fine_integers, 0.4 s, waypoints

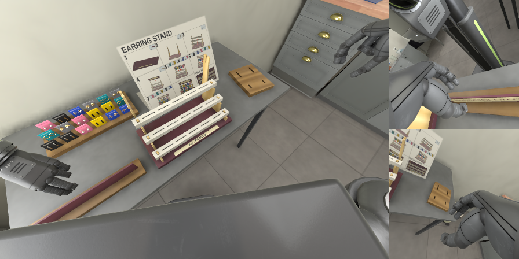R 359 -400 1094, 0 0 -100, 100 0 0, 36, tips 13 15 104, 20 63 105, 5 63 105, -9 34 56, -18 32 50. L 230 308 922, 2 -4 -100, 49 87 -3, 36, tips 13 -15 104, 20 -63 105, 5 -63 105, -8 -33 55, -18 -33 50. Base. Camera 118 -10 1299, 51 -7 -86, -14 -99 0
35917,-39965,109400,22167,22258,88,3589,1272,1490,10407,2003,6340,10512,527,6338,10528,-873,3393,5568,-1785,3228,4965,23014,30782,92236,7817,30148,-616,3572,1280,-1493,10416,2016,-6344,10539,549,-6306,10499,-823,-3333,5543,-1827,-3250,5005,0,0,0

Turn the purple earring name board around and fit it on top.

35943,-39972,109361,22168,22284,77,3598,1288,1432,10406,1995,6395,10508,518,6310,10522,-834,3363,5539,-1738,3233,4887,20877,31420,86706,15660,27190,-63,3584,1291,-1452,10418,2012,-6397,10536,551,-6296,10499,-826,-3338,5488,-1796,-3283,4936,7,-3,2
